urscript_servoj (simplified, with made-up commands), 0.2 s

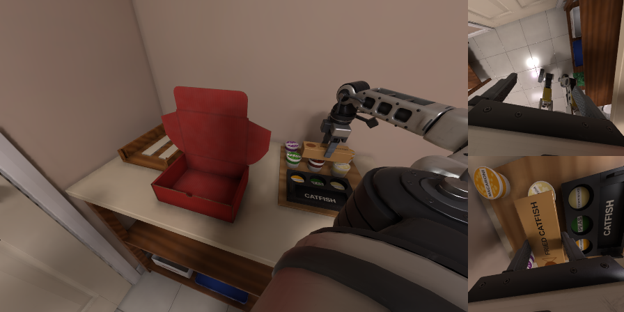R joints 90 113 -87 90 -94 88 -55, 217 -658 118, 6 -10 -99, -52 85 -12, 59. L joints 100 55 -85 121 -78 98 -113, 360 201 181, 0 0 -100, 0 -100 0, 110. Torso joints 416. Base. Head -44 36. Camera 103 -61 444, 58 -56 -59, -69 -72 0
right: servoj([1.5734, 1.9800, -1.5202, 1.5673, -1.6416, 1.5307, -0.9600])
right: rq_move(119)
left: servoj([1.7511, 0.9684, -1.4865, 2.1197, -1.3564, 1.7114, -1.9681])
left: rq_move(0)
set_torso([0.416])
set_base([0.000, 0.000, 0.0000])
set_head([-0.7664, 0.6287])

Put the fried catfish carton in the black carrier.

right: servoj([1.5769, 2.1095, -1.5273, 1.8094, -1.6294, 1.5382, -0.8544])
right: rq_move(124)
left: servoj([1.7516, 0.9695, -1.4860, 2.1200, -1.3565, 1.7110, -1.9687])
set_base([0.000, 0.000, -0.0001])
set_head([-0.7651, 0.6286])
